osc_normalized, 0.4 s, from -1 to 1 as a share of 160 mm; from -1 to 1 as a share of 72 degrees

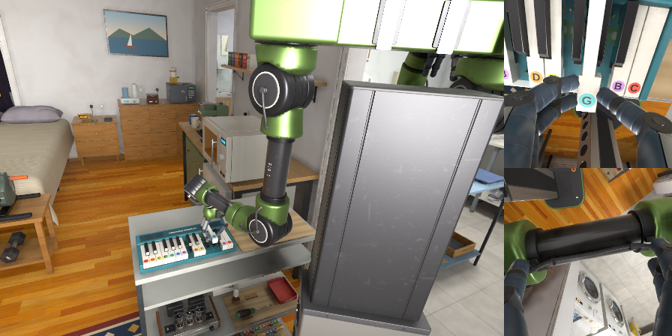R 274 -199 1612, 0 0 -100, 100 0 0, 126, tips 0 -75 146, 12 74 147, -12 74 147. L 317 446 941, -1 2 -100, 57 -82 -2, 17, tips 0 17 145, 12 -17 146, -12 -17 146. Base. Camera -619 191 1641, 92 12 -38, 15 -99 6

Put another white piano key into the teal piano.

[0.000, 0.000, 0.000, 0.000, 0.000, 0.000, -1.00, 0.000, 0.000, 0.000, 0.000, 0.000, 0.000, 0.000, 0.000, 0.000, -0.004, 0.007, -0.032, 0.000, 0.000, 0.000, 0.96, 0.000, 0.000, 0.000, 0.000, 0.000, 0.000, 0.000, 0.000, 0.000, 0.000, 0.000, 0.000]
